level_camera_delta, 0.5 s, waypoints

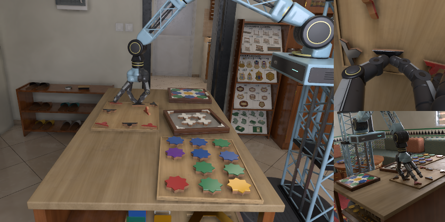R -140 424 1312, 0 100 0, -99 0 -15, 0, tips 0 -12 176, 30 118 162, 0 9 178, -30 115 165. Base. Camera 466, 1 34 94, 100 -4 0

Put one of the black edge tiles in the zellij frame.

R509472490t500512495i500494504m500481491r500502499 B500500500
